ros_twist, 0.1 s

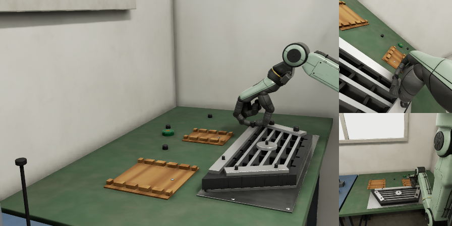R 520 -53 51, 0 0 -100, 99 -13 0, 4, tips 22 39 128, 24 70 130, 8 54 76, -13 51 67. Base. Camera 387 1175 417, 31 -92 -25, -95 -31 -4

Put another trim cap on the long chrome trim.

twist: {linear: {x: -0.001, y: 0.000, z: -0.010}, angular: {x: 0.00, y: 0.00, z: 0.00}}
gripper: {position: 0.000}
thumb: {thumb_x: -0.006, thumb_y: -0.043, thumb_z: 0.013}
index: {index_x: -0.005, index_y: 0.033, index_z: 0.018}
middle: {middle_x: 0.000, middle_y: 0.000, middle_z: 0.000}
ring: {ring_x: 0.000, ring_y: 0.000, ring_z: 0.000}
cmd_vel: {linear: {x: 0.000, y: 0.000}, angular: {z: 0.00}}
